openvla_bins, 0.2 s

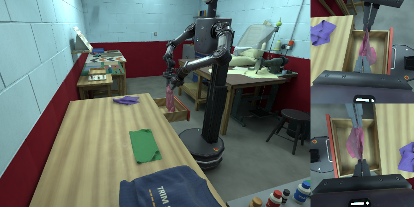R 115 -169 1629, -15 99 7, -94 -12 -32, 3. L 149 -131 1525, -38 59 72, 91 9 41, 2. Base. Camera 1463, 0 -91 -42

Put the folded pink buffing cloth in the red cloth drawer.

115 139 130 129 129 125 0 115 139 129 129 129 126 0 128 128 128
